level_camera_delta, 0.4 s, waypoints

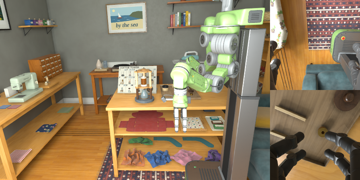R 504 588 1855, -1 100 0, 93 1 36, 35, tips 18 -26 147, 18 25 147, -18 25 146, -18 -25 147. L 198 466 892, -1 100 0, 14 0 99, 126, tips 18 74 147, 18 -74 147, -18 -74 147, -18 74 147. Base. Camera 685, -2 31 95, 100 5 0

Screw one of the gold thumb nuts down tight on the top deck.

R524540489501504499501i500500500m500500500r500500500 L500500500 B500500500
